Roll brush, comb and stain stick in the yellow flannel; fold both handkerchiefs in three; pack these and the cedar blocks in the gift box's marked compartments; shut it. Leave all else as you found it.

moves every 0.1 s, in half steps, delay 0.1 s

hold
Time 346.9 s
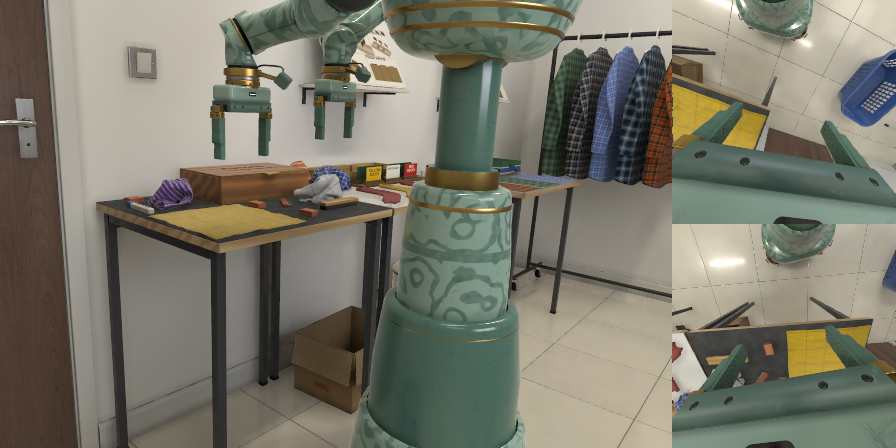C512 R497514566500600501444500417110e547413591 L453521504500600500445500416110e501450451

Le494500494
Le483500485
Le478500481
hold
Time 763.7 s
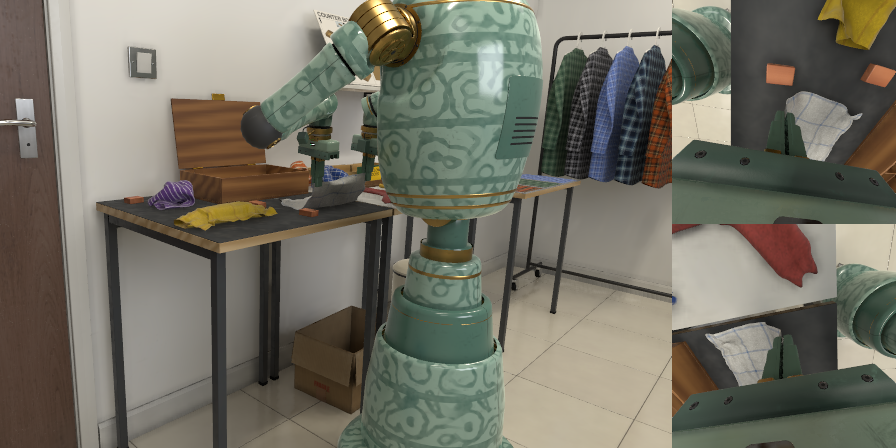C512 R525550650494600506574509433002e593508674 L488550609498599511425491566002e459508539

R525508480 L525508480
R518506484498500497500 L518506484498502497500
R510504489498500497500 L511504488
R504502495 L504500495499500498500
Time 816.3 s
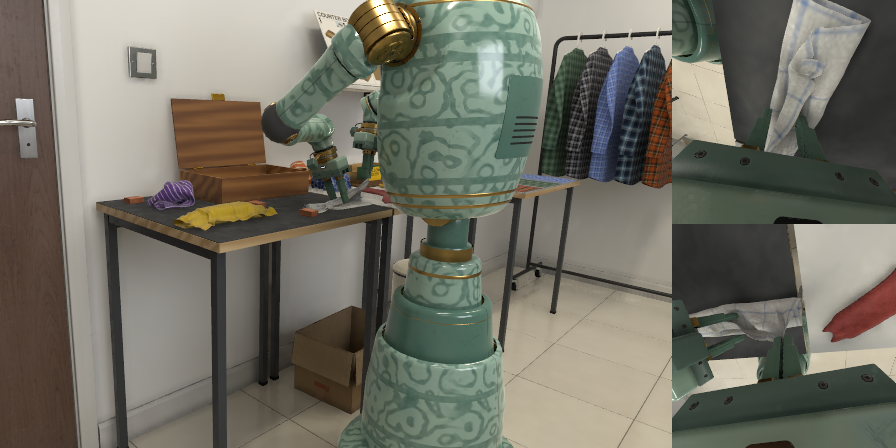C512 R524549650492598484566517573002e598512670 L504564631532595505429521567034e467506559

R511504488504500507500 L501504497
R509502492505500504500 L502502499
R507502493503500505500
L501500497
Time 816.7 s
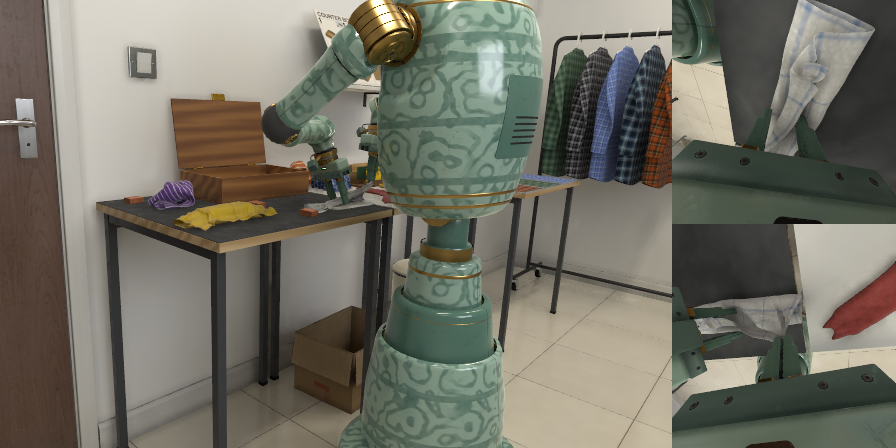C512 R527550647487599489566517573002e603514668 L505565630532595504429521567034e467506559

hold
hold
hold
R497498502499500498508 L500496500502500503497
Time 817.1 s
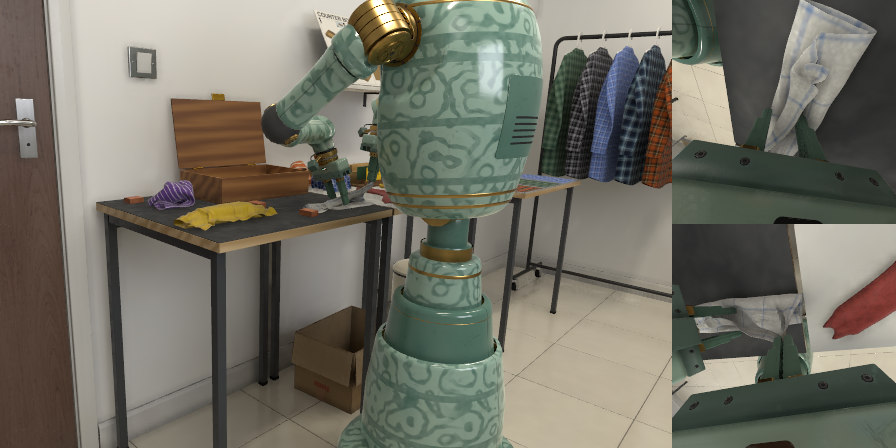C512 R527550647485598489565518574002e604515667 L505565630532595504429521567034e467507558

R492496505498500497500 L498494501504500507500
R488496507498500497500 L498494501503500505497
R489496509498500497500 L500496500
R491494508496500498500 L502496499500500500497
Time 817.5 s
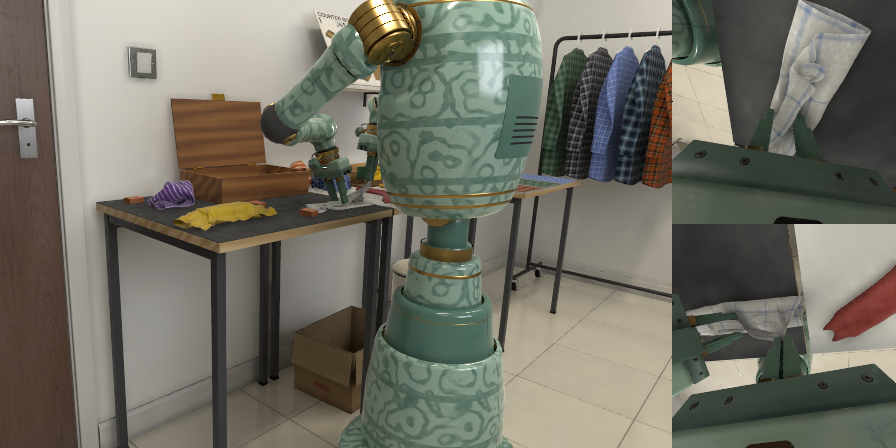C512 R525550648488599488566517573002e602514668 L504564630529596506428517567028e466506558

R491494508496500498500 L502496499
R492496505498500497500 L500498500500500500497
R495498503498500497500e490502499
L502498499500500500497
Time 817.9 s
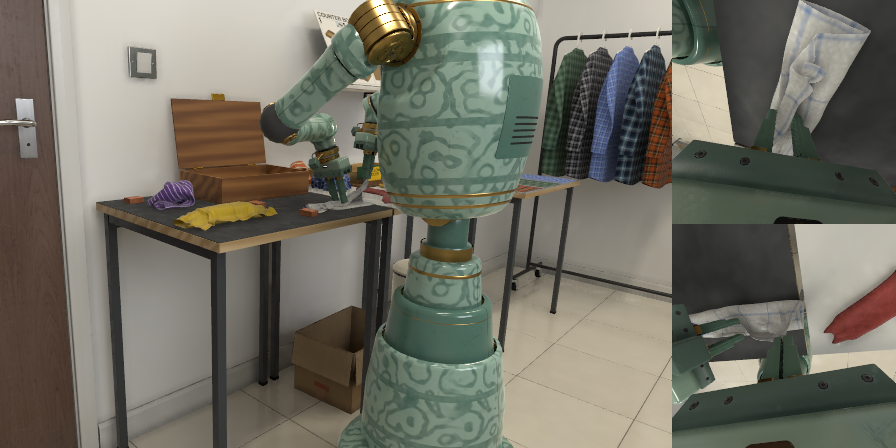C512 R523549650490598486566517573002e599513670 L504564630529596506428517567022e466506558

L502498499
L502500499500500500497
R500500500
L500500500500500500497
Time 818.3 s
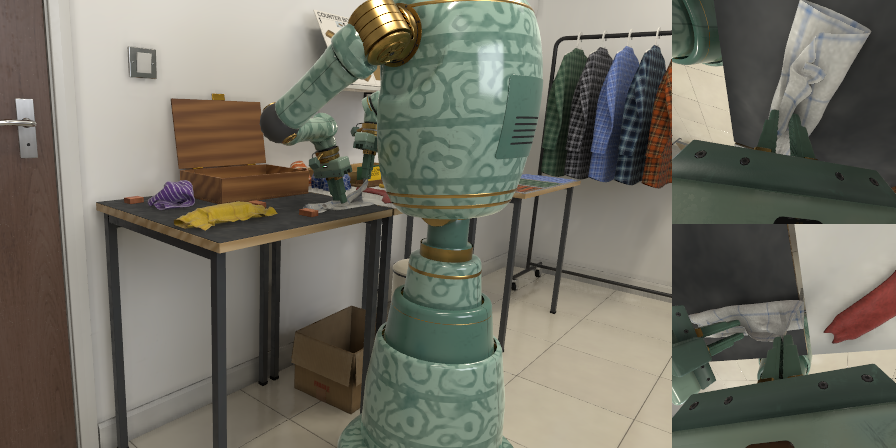C512 R524549650491598485566517573002e598513669 L505564630529596506428517567016e466506558

hold
L500498500500500500497
hold
L502500499500500500497
